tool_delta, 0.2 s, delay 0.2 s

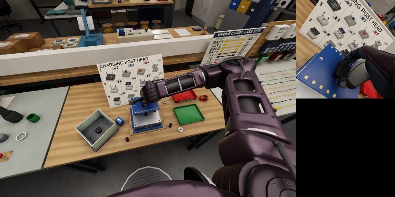R -20 463 345, 0 100 0, -21 0 98, 35, tips 12 14 104, 20 62 105, 5 62 105, -8 36 47, -19 35 42. Base. Head -13 52. Camera 643, 0 78 62, 100 0 0

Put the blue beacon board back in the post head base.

R499500509500502499485t501516497i499492499m500492498r500500500l500500500 B500500500
